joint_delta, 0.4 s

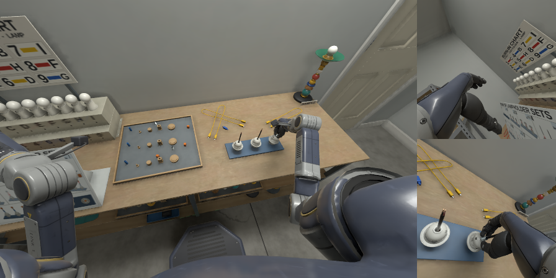R joints 61 29 -35 82 20 -69 -7, 503 -468 98, -1 -1 -100, 95 -32 -1, 10, tips 13 35 124, 24 57 125, 6 63 126, -10 42 56, -22 42 51. L joints 82 28 -73 134 -39 -82 33, 398 458 392, 34 71 -62, -45 -46 -77, 96, tips 15 12 123, 21 -106 124, 4 -106 125, -13 -107 122, -28 -104 102. Torso joints 610. Base. Head -11 54. Camera 104 -15 712, 58 -12 -81, -20 -98 0

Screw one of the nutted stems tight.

R545589478380784452102500t500500500i500500500m500499500r500500500l500500500 L499502502501502499499500 B500500500
